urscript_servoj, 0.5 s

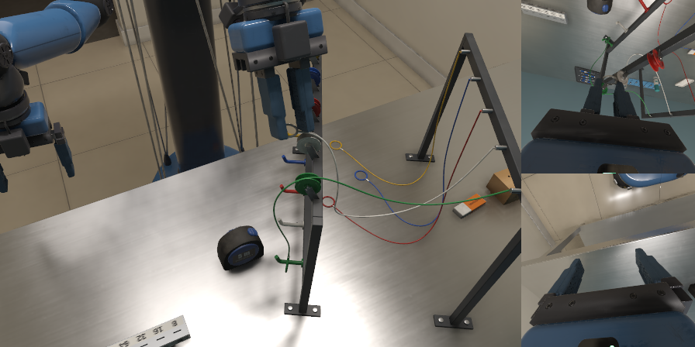R joints 27 -8 122 0 -109 -27, 355 -358 95, 8 -5 -100, 0 100 -5, 94. L joints -30 29 107 -15 -108 26, 589 -9 297, 51 0 -86, -7 100 -4, 24. Torso joints 772. Base. Camera 938 -180 659, -61 23 -76, 36 93 0
servoj([0.4735, -0.1454, 2.1334, -0.0056, -1.8967, -0.4770]) # right
rq_move(0) # right
servoj([-0.5162, 0.5046, 1.8680, -0.2700, -1.8876, 0.4527]) # left
rq_move(189) # left
set_torso([0.772])
set_base([0.000, 0.000, 0.0000])

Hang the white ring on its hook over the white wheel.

servoj([-0.6823, 0.4553, 1.7444, -0.5810, -1.7682, 0.4552]) # left
rq_move(211) # left
set_base([0.000, 0.000, -0.0003])
